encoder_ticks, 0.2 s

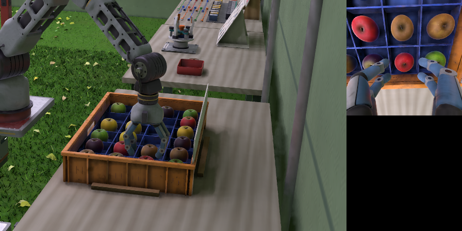R joints 28 39 90 0 51 -27, 839 -286 109, 1 0 -100, 100 -1 1, 62, tips 18 -39 146, 18 39 147, -18 39 147, -18 -39 146. Torso joints 378. Base. Camera 1075 -1788 797, -10 93 -35, 99 13 6
2364,2488,3072,2051,2628,1737,62,18,-39,146,18,39,147,-18,39,147,-18,-39,146,378,0,0,2048

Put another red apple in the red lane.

2364,2504,3080,2050,2604,1737,54,18,-34,146,18,34,147,-18,34,147,-18,-34,146,378,0,0,2048
